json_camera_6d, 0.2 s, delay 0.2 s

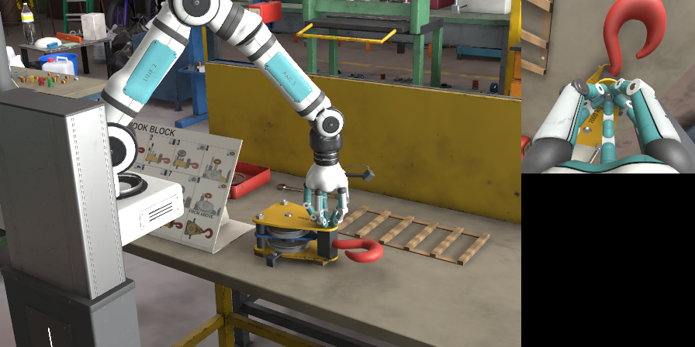R 161 112 1719, 4 93 36, -91 19 -38, 15, tips 0 -16 146, 16 -5 145, 9 12 145, -8 12 145, -14 -5 145. Base. Camera 833, -4 -93 -35
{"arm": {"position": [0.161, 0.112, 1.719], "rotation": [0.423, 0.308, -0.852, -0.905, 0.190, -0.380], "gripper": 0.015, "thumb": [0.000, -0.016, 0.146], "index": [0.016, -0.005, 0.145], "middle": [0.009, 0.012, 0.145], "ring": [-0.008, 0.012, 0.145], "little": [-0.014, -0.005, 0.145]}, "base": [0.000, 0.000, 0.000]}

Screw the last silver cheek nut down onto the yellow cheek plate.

{"arm": {"position": [0.160, 0.106, 1.717], "rotation": [0.587, 0.268, -0.764, -0.808, 0.243, -0.536], "gripper": 0.017, "thumb": [0.000, -0.017, 0.146], "index": [0.017, -0.005, 0.146], "middle": [0.009, 0.013, 0.145], "ring": [-0.008, 0.013, 0.145], "little": [-0.015, -0.005, 0.145]}, "base": [0.000, 0.000, 0.000]}
